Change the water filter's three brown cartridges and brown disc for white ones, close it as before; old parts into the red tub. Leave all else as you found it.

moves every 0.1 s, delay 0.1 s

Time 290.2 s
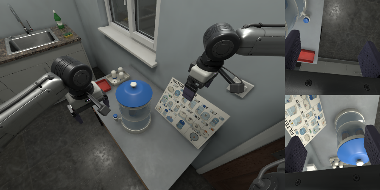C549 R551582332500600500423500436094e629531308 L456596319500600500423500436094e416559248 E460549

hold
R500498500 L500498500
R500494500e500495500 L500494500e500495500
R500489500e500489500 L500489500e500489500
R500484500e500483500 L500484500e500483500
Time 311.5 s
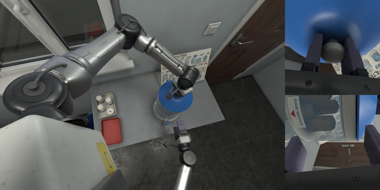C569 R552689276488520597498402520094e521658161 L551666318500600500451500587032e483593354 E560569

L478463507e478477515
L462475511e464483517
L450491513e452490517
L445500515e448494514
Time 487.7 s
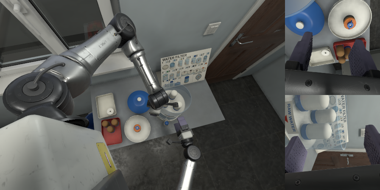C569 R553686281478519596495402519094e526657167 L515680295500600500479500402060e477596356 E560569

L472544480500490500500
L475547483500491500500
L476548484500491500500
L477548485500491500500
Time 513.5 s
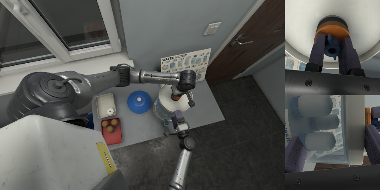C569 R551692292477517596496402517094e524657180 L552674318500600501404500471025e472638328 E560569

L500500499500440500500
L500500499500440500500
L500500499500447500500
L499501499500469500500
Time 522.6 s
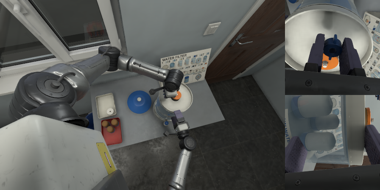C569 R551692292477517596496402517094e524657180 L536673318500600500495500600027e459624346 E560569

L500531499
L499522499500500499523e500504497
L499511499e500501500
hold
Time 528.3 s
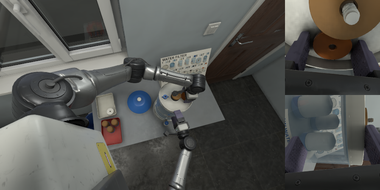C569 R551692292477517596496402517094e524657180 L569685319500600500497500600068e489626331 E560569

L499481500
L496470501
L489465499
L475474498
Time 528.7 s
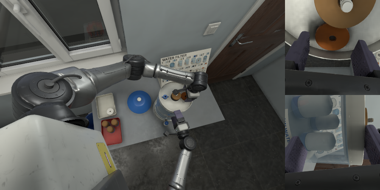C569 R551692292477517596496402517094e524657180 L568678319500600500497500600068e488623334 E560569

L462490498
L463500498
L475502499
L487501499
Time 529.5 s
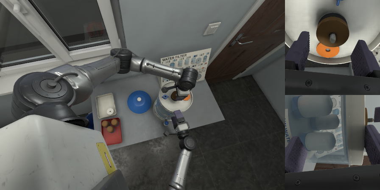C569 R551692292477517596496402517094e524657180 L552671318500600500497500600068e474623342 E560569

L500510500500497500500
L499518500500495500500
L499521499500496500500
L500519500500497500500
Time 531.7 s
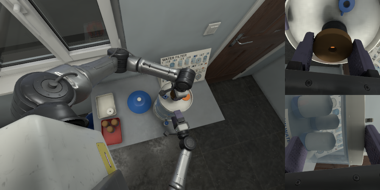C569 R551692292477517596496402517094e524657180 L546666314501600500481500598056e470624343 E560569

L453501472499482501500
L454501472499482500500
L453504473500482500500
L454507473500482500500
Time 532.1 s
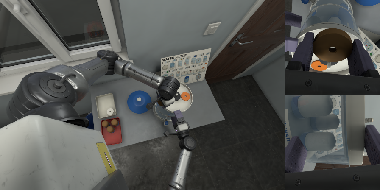C569 R551692292477517596496402517094e524657180 L526666303501600500456500590056e457628343 E560569

L457515474500482501500
L459524475500481501500
L460529477500481500500
L461531478499482500500
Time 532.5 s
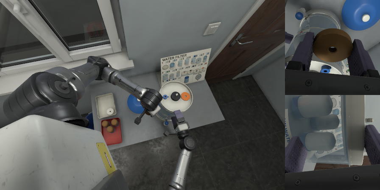C569 R551692292477517596496402517094e524657180 L507674292501600501433500574056e442634339 E560569

L462531477499483500500
L462531477500482500500e467507484
L462531477500482500500
L462531478500482500500
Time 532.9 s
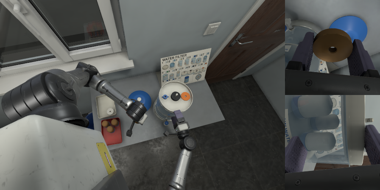C569 R551692292477517596496402517094e524657180 L491687283501600500415500553056e427638332 E560569

L461531478500482500500
L461531477500482500500
L462531477500482500500
L462531477500482500500e472500479
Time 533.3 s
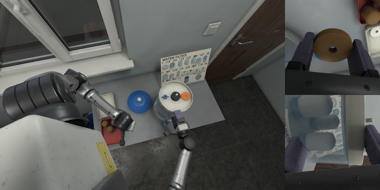C569 R551692292477517596496402517094e524657180 L474700274501600501404500529056e412639323 E560569

L462531478500482500500
L462531478500482500500
L462531477499482500500
L464532478499483500500
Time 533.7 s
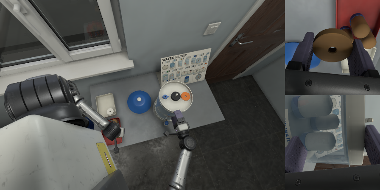C569 R551692292477517596496402517094e524657180 L458714264500600501400500502056e399639313 E560569

L469537482500486500500e487501477
L476540486500489500500e495505479
L486535493500494500500e501507484
L494526497500498500500e504507489
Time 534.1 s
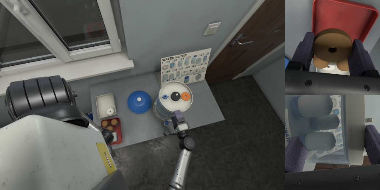C569 R551692292477517596496402517094e524657180 L446730257500600500402500482056e393640303 E560569

L500514500500499500500e504505495
Le502502499
hold
hold
L499508499
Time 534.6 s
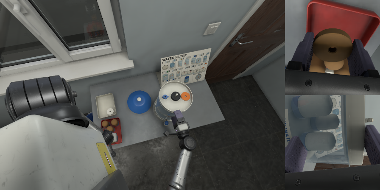C569 R551692292477517596496402517094e524657180 L445735257500600500402500481056e394642300 E560569

L499518499
L500529499
L499537500
L500537500e518514488
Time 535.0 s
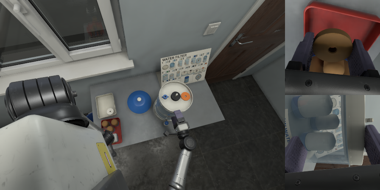C569 R551692292477517596496402517094e524657180 L445743257500600500402500481056e396644297 E560569

L500532500e518512490
L499525500e514509491
L498517499500500500510
L499509499
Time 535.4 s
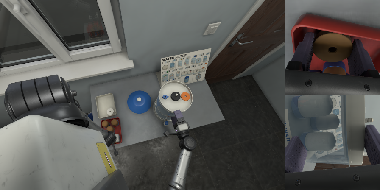C569 R551692292477517596496402517094e524657180 L445757257500600500402500481056e403649292 E560569

hold
hold
L500498500
L500493500
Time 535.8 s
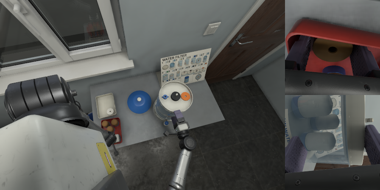C569 R551692292477517596496402517094e524657180 L445759257500600501402500481066e405650291 E560569

L499485500
L499474500
L499465500e484488515
L499460499e483486517
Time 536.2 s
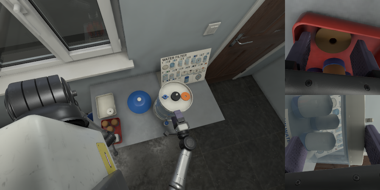C569 R551692292477517596496402517094e524657180 L445753257500600501402500481066e401648293 E560569

L499460502500503500500e485485518
L495468513500517500500e493484530
L492478527500534500500e503483545
L490489537500545500500e511483551
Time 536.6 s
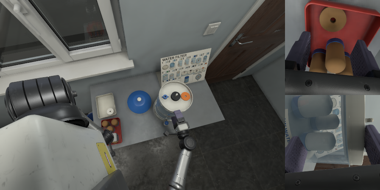C569 R551692292477518596496402517094e524657180 L444737259500600500400500491066e395641303 E560569

L488496540500550501500e515482550
L488500541500551500500e517481546
L488501541500552500500e517479541
L487500541500552501500e516479537
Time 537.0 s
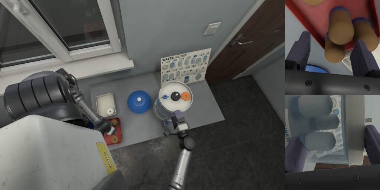C569 R551692292477517596496402517094e524657180 L440734276501600500419500559066e401633324 E560569

L487500541500552501500e515478534
L488500540500551500500e515479530
L488500540500552500500
L488500541500552500500
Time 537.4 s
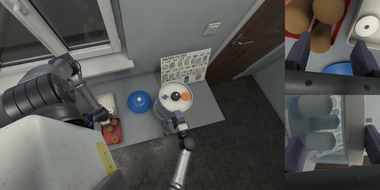C569 R551692292477517596496402517094e524657180 L435734294501600500483500599066e408624338 E560569

L488502540500551500500
L489510535500545500500
L491519528500537501500
L495528515500521501500
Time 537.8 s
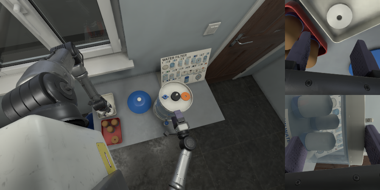C569 R551692292477517596496402517094e524657180 L430735311501600500554500584066e413617346 E560569

L499532505500507500500
L499527499e511520488
L499518499
L500509500
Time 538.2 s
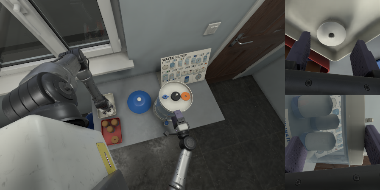C569 R551692292477517596496402517094e524657180 L429747315500600499569500572066e419625343 E560569

hold
hold
hold
L499509499500498500500
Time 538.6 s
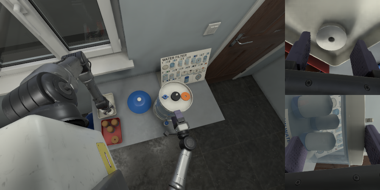C569 R551692292477517596496402517094e524657180 L429750315500600500569500573066e420627341 E560569

L499518498501496500500
L500521498
L500519499
L500512500
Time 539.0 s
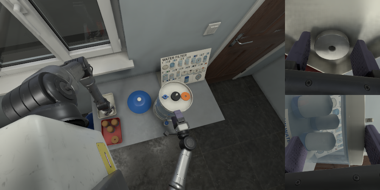C569 R551692292477517596496402517094e524657180 L429757315500600500566499575066e421631337 E560569

hold
hold
L499500500500500501488
hold
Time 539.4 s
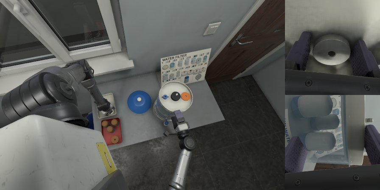C569 R551692292477517596496402517094e524657180 L429759315500600500566500575066e422634335 E560569

hold
hold
hold
hold
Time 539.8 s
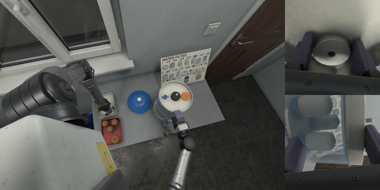C569 R551692292477517596496402517094e524657180 L429759315500600500566500575058e422634335 E560569

L499498500
L499489500
L500477500500500500495
L500463500
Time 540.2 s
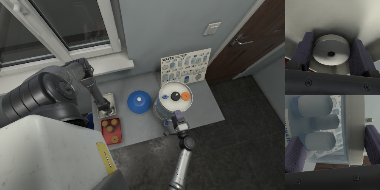C569 R551692292477517596496402517094e524657180 L429756315500600500566500575057e421632337 E560569

L499452500
L499446500
L500444499
L504444499499499499500
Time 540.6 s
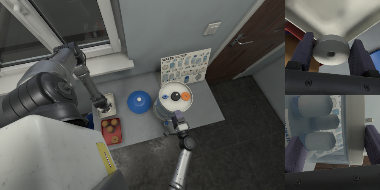C569 R551692292477517596496402517094e524657180 L429735315499600501566500575057e415618347 E560569

L510447500499498499500e491460517
L522453501500496500500
L535460501500493500500
L543466501500492500500
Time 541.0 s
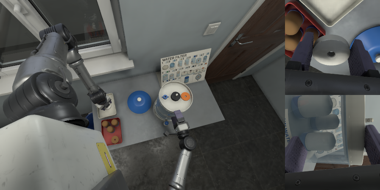C569 R551692292477517596496402517094e524657180 L436713315500600500563500578057e411601354 E560569

L547470502500491500500
L548472502500491500500
L548472501500491500500
L548471501500491500500
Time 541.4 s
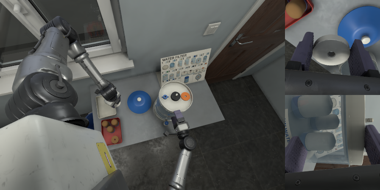C569 R551692292477517596496402517094e524657180 L456700316500600501552500586057e414597357 E560569

L548472502500491500500
L548472502500491500500
L548471501499491500500
L547472502500491500500e527502506
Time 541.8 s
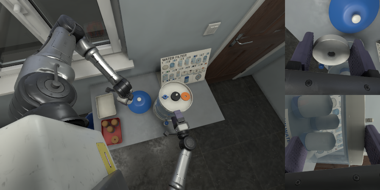C569 R551692292477517596496402517094e524657180 L477687316500600500540500592057e422598359 E560569

L547472502500491500500e530502506
L547472501500491500500e530502505
L547472501500491500500
L549475502500491500500
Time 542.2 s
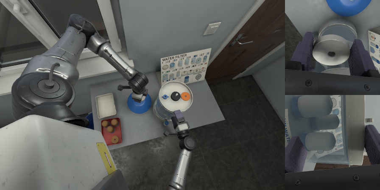C569 R551692292477517596496402517094e524657180 L497675316499600500527500596057e434598361 E560569

L550480502500491500500
L553488502500491499500
L555496502500491499500
L555499502500491500500
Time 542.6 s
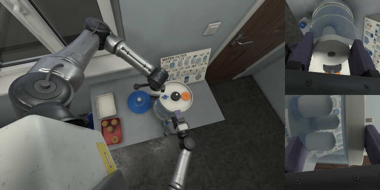C569 R551692292477517596496402517094e524657180 L520667317500600500513500599057e451601360 E560569

L555500502501491500500e546507489
L552500502501492500500e544505487
L546502501500493499500e538505486
L531507501500495499500
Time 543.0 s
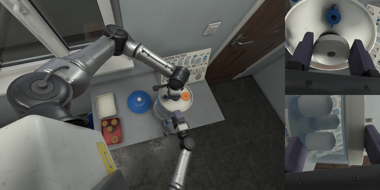C569 R551692292477517596496402517094e524657180 L543667318499600500501500600057e470605355 E560569

L515512500500497500500
L504510500
hold
hold
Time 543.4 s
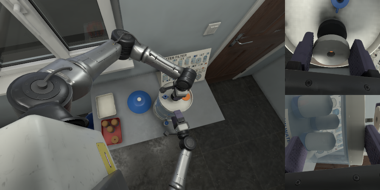C569 R551692292477517596496402517094e524657180 L550671318499600500497500600057e477607351 E560569

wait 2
L500504500
L501509500
L501512500
L500513500
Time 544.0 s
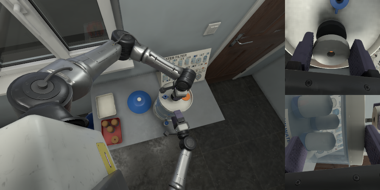C569 R551692292477517596496402517094e524657180 L550673318499600500497500600057e477608351 E560569

L500516500
L500517499
L499512499
hold
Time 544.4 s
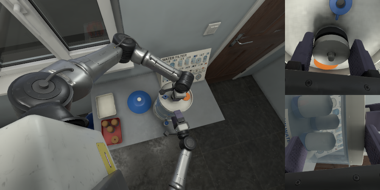C569 R551692292477517596496402517094e524657180 L550679318499600500497500600057e478611349 E560569

hold
L499502500500500500511
hold
hold
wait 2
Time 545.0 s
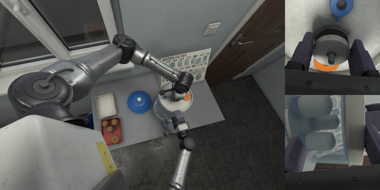C569 R551692292477517596496402517094e524657180 L550680318500600500497500600060e478611349 E560569

hold
L500494500
L500485500
L507479500
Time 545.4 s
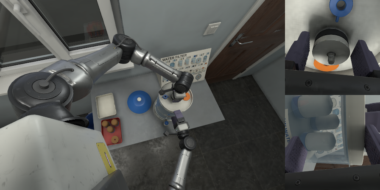C569 R551692292477517596496402517094e524657180 L550678318500600500497500600068e478611349 E560569

L520478500
L533483501500500500503
L543493502
L538505501e532499482
